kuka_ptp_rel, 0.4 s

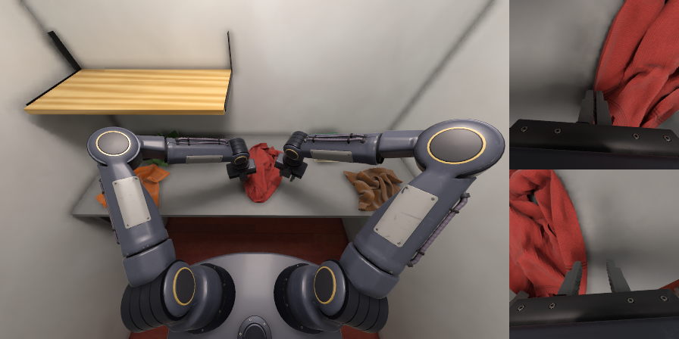R joints 14 35 38 108 -58 55 85, 467 -136 883, 19 -2 -98, -47 -88 -7, 37. L joints 13 55 50 102 -74 63 86, 483 49 843, 19 -3 -98, 23 -97 7, 2. Torso joints 462. Base. Head 0 52. Camera 48 0 1468, 61 0 -79, 0 -100 0

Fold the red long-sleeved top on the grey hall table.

L: PTP_REL {A1 0.67, A2 -3.42, A3 -1.02, A4 2.96, A5 0.39, A6 -0.64, A7 8.76}
L: GRIP(0.0)
